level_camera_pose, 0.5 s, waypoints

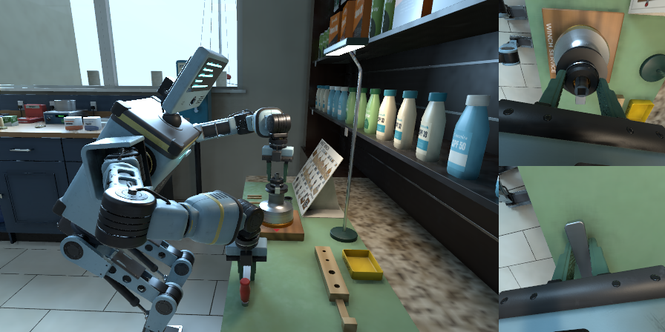R -3 542 729, 1 99 15, 100 -1 -4, 22. L 107 351 1050, 0 100 0, 98 0 -22, 48. Base. Camera 559, 0 28 96, 100 -1 0
R499636432501599515600499496022 L527588512500600500598500478048 B500500500

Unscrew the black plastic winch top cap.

R499632432501599516600500496044 L527588512500600500590501544038
